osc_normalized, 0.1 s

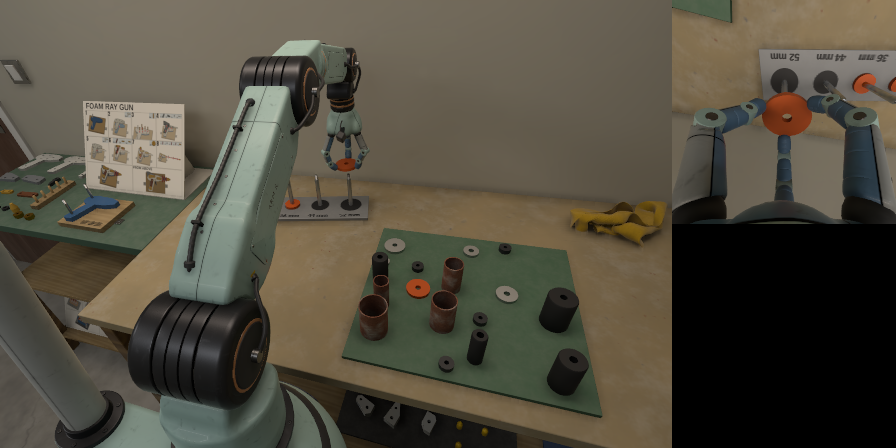R 659 35 158, 0 -1 -100, 30 95 -1, 54, tips 0 -32 147, 33 19 146, -30 18 147. Base. Camera -204 -253 664, 73 29 -62, 30 -95 -9

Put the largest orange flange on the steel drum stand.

[0.000, -0.004, -0.025, 0.000, 0.000, 0.000, 0.45, 0.000, 0.000, 0.000, 0.000, 0.000, 0.000, 0.000, 0.000, 0.000, 0.000, 0.000, 0.000]
